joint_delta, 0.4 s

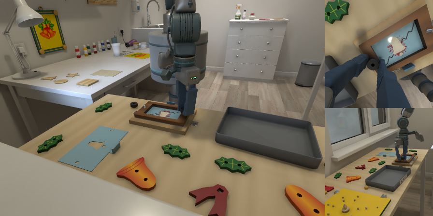R joints -13 54 98 -1 28 -112, 576 127 49, -1 -1 -100, -82 -58 1, 29. Torso joints 251. Base. Camera 1124 212 340, -85 -24 -47, -26 97 -3

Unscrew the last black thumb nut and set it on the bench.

R505499497493497207496 B500500500
